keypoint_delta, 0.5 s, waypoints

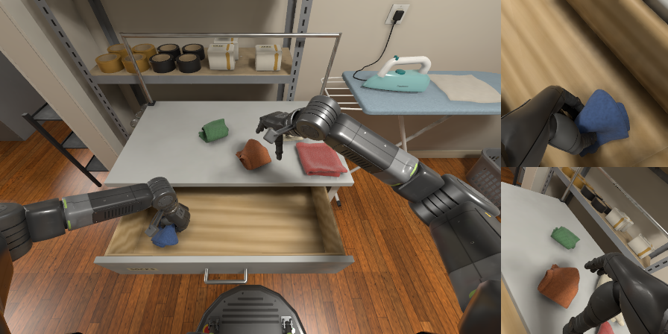R 58 427 448, -9 98 15, -49 -18 85, 96, tips 16 -12 123, 21 104 125, 4 106 125, -13 107 121, -28 104 103. L -297 703 288, -62 79 3, -79 -62 4, 17, tips 16 -26 125, 21 -59 126, 4 -56 126, -13 -51 122, -28 -52 109. Base. Head 0 49. Camera 1386, 0 77 63, 100 0 0

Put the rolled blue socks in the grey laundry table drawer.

R500500500t500500500i500502500m500500500r500500500l500501500 L474500500512509500489490501t500496499i500502499m500501499r500500500l500500500 B500500500
